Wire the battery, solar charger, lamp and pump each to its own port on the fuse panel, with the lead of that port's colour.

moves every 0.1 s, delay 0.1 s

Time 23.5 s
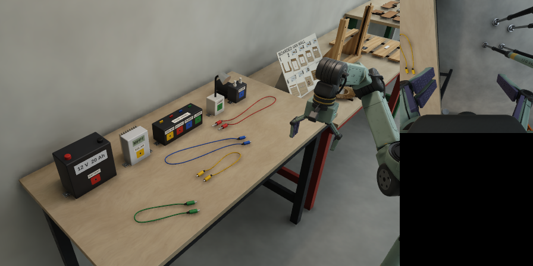C536 R592674481494600493581501441120e654653541

hold
B503502501
B510507503
B520514506
B530522509
B539529511
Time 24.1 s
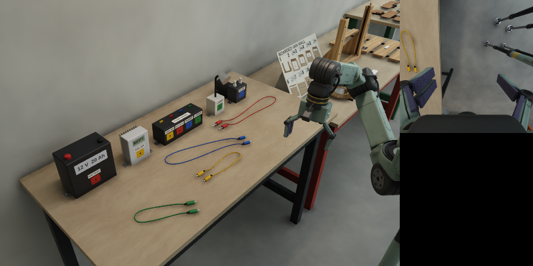C536 R585673481494600493581501442120e648653542

B545533513
B549536514
B552538515
B553539515
B551537515
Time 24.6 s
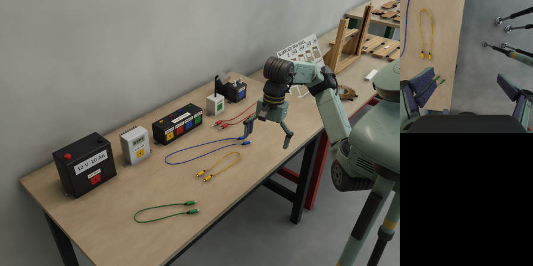C536 R551674483494600493584501446120e613653546

B547534514
B541531512
B535526510
B527520508
B517512506
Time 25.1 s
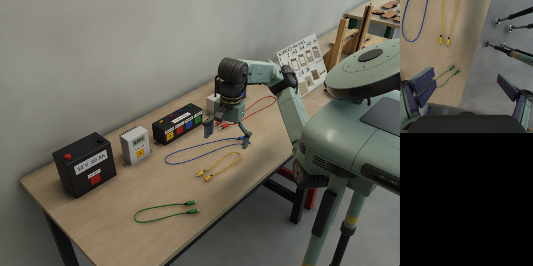C536 R520674482495600493587501450120e578653549

B507505503
hold
hold
hold
hold
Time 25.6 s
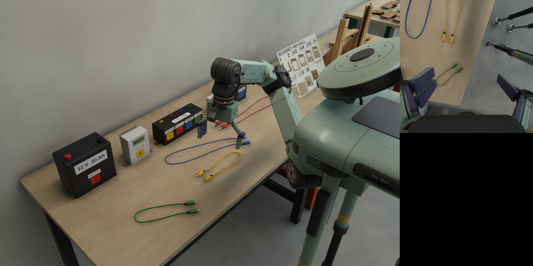C536 R517674482495600493587501451120e571653549

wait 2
R500500499
R501501496498500499500
R503502492495500499500e502502502
R504504487492500498500e504503503
R506504482489500497500e505504503
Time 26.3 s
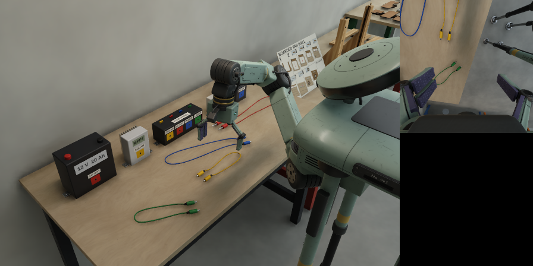C536 R518674479496599488587497451120e571653549

R508503478487500496500e505505504
R510501474484501495500e507506505
R511499470481502494500e508507506
R512496466478504492500e509509507
R513490464475505491500e510510507
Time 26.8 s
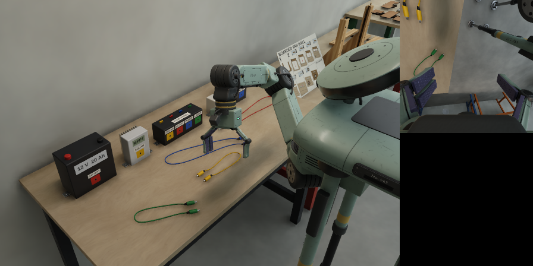C536 R522675466504592460585476453120e574656551

R513484463473507490500e512512508
R511477464471508488500e513512508
R508470464469510486500e513513508
R504464468467513483500e515514508
R498458475466515481500e516515508
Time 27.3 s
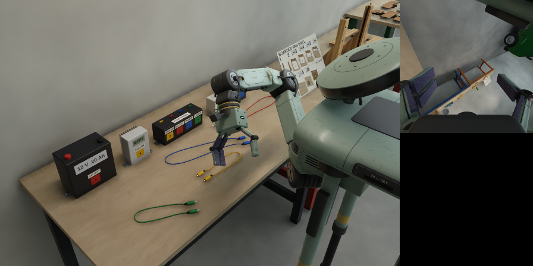C536 R528662445511553416565432466120e582662555

R490452482465518478500e517516508
R481451492465520475500e518517508
R472454503466521473500e518517507
R463459514465523470500e519518506
R455469525467524469500e520518506
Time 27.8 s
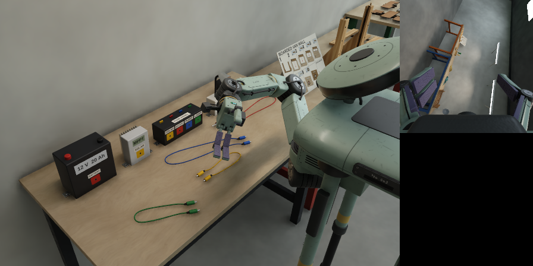C536 R517637442486493401518402504120e591669558

R450483530472525471500e516515504
R447498528481527478500e510508502
R445512525490529484500e504501500
R446524523500530488500e499494498
R451535522507529488500e496490497
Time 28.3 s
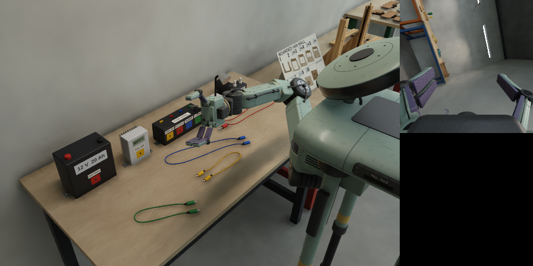C536 R492636455441478422493406532120e595672559

R457544524512528487500e494490497
R465554526516525484500e494490497
R474560528520523482500e494489497
R485563529522520481500e494487495
R496565529524517479500e494487496
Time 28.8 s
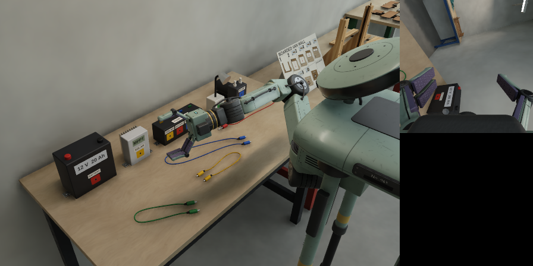C536 R473663469412514456478403512120e592668558

R506565529525514477500e493487495
R515563529525511476500e493488495
R521557530522509475500e493490496
R524547535514512474500e494495498
R522533542500520473500e496502501
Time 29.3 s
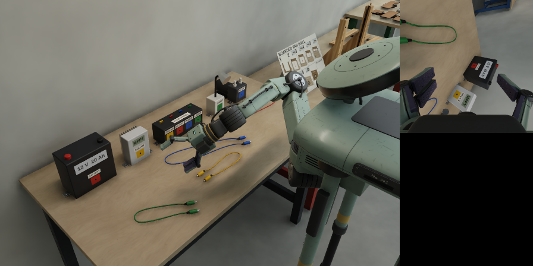C536 R480697486424565493436424485120e589664556

R521523545487527474500e498510503
R521516542481530476500e500513504
R523513535481530477500e500513505
R525511529483528477500e499511504
R524508522485523480500e500512504
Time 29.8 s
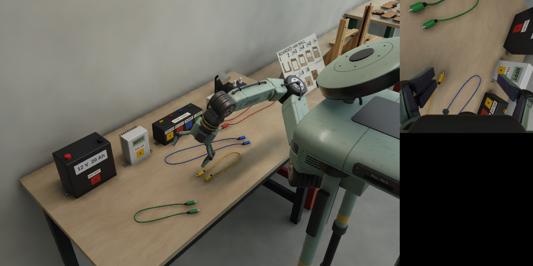C536 R491706505455589500416458536120e589669558

R523506517487519482500e499511503
R521504513490516484500e499509503
R518502510492513486500e499507502
R515500507493510489500e499506501
R511500505495507492500e500504501
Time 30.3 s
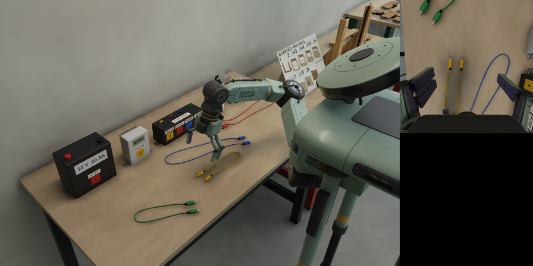C536 R503708513482598490425493565120e590675560

R506500503497504495500e499503501
R503500502
hold
hold
hold
R500501499500500500460
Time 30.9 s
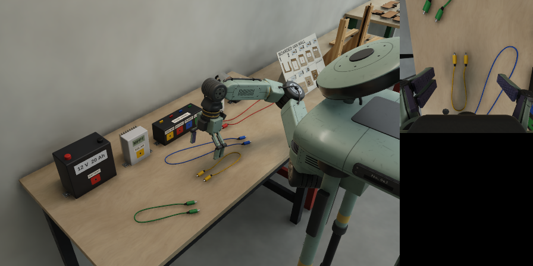C536 R505708514487598487428500569120e590677560

R499503499501500500460
R499506499503500501460
R499509498504500501460
R499513498504501501460
R498515497503500501460
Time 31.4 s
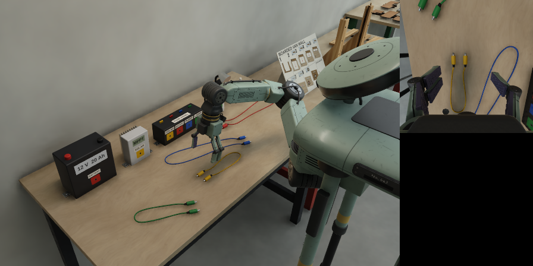C536 R505711513486599491428496569096e589677560

R498516498500500500460
R498516498496500499460
R498515499495500498460e499510502
R499512499496499499463
R500507499
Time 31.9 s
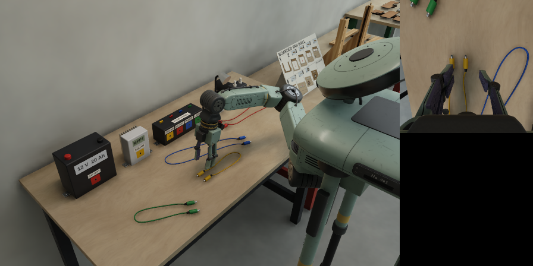C536 R504719512488599488428499569050e589681561

R500504499500500500500
hold
hold
hold
R499509499
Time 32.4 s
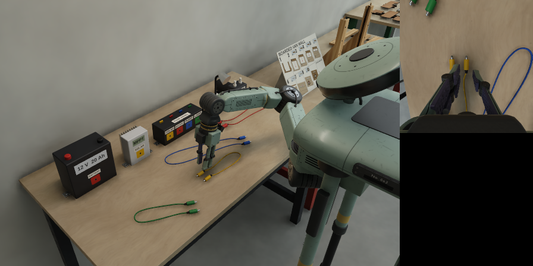C536 R504721512488598487428500569027e589682562

R498518498
R497521498499499500500
R498517498
R499512498
R499507499e500500500
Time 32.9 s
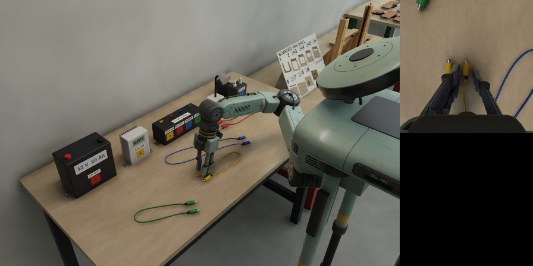C536 R503729511488598486427501568027e588687562

R499503500
R499502500
hold
hold
R499502500500501501473
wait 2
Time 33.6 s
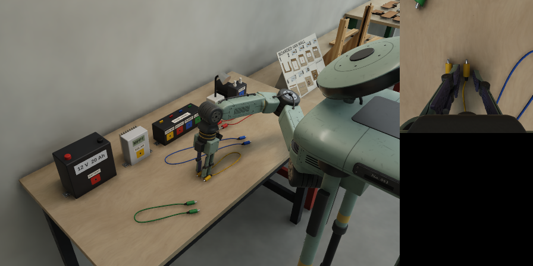C536 R503730511488598486427501569027e588687562

hold
hold
hold
hold
hold
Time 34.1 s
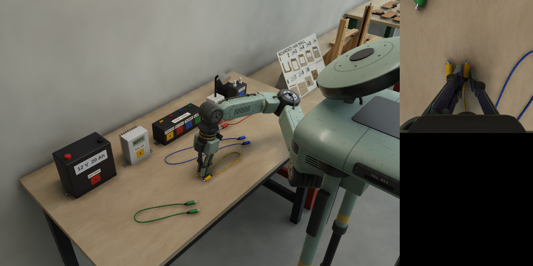C536 R503730511488598486428500569013e588687562

R500499501
R499495501
R497487501500502500500
R492478501500505500500
R485474502501512500500
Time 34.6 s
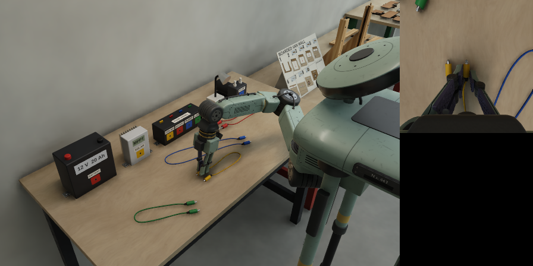C536 R502728511487598486428500570013e587686562

R476474503502521502500e485471493
R469478504503529506500e487467491
R465483504505536511500
R462489504503540513500
R459493505498541513500
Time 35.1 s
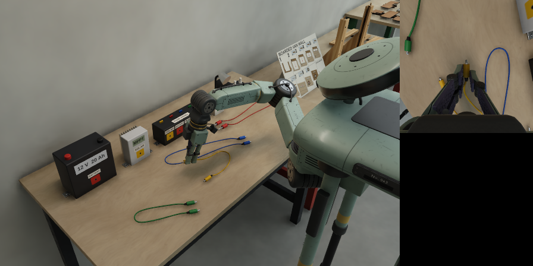C536 R487715513474597501471491595013e578669557

R457497507491540509500e471504496
R457500508483539503500e465517498
R456505509479538499500e465517497
R457509510479535498500e469514495
R462512510482530499500e474513495
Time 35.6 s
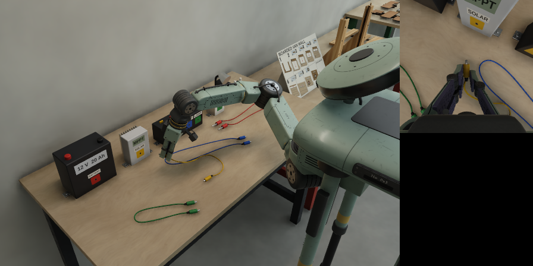C536 R464715517470595500542514590013e561673555

R469516509488523500500e481512496
R478515507493516500500
R487512504497508501500
R494507502
R498503501
